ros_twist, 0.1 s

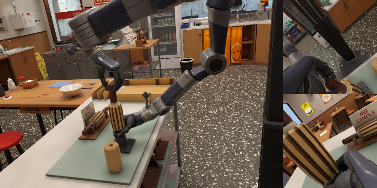R 482 22 82, 8 93 -34, 100 -9 0, 0, tips 17 36 123, 17 53 124, 6 45 62, -10 43 56, -22 42 51. L 478 6 289, 0 0 -100, 99 11 0, 20, tips 15 -28 124, 25 -63 125, 7 -63 125, -11 -43 56, -22 -41 51. Base. Camera -44 722 581, 45 -82 -36, -89 -44 -12

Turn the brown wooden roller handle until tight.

right_twist: {linear: {x: 0.000, y: 0.000, z: 0.000}, angular: {x: 0.00, y: 0.00, z: 0.00}}
right_gripper: {position: 0.000}
right_thumb: {thumb_x: 0.000, thumb_y: 0.000, thumb_z: 0.000}
right_index: {index_x: 0.000, index_y: 0.000, index_z: 0.000}
right_middle: {middle_x: 0.000, middle_y: 0.000, middle_z: 0.000}
right_ring: {ring_x: 0.000, ring_y: 0.000, ring_z: 0.000}
right_little: {little_x: 0.000, little_y: 0.000, little_z: 0.000}
left_twist: {linear: {x: -0.002, y: 0.009, z: 0.001}, angular: {x: -0.01, y: 0.00, z: 0.23}}
left_gripper: {position: 0.024}
left_thumb: {thumb_x: -0.002, thumb_y: 0.021, thumb_z: 0.001}
left_index: {index_x: 0.000, index_y: -0.015, index_z: 0.001}
left_middle: {middle_x: 0.000, middle_y: -0.016, middle_z: 0.002}
left_ring: {ring_x: 0.000, ring_y: 0.000, ring_z: 0.000}
left_little: {little_x: 0.000, little_y: 0.000, little_z: 0.000}
cmd_vel: {linear: {x: 0.000, y: 0.000}, angular: {z: 0.00}}
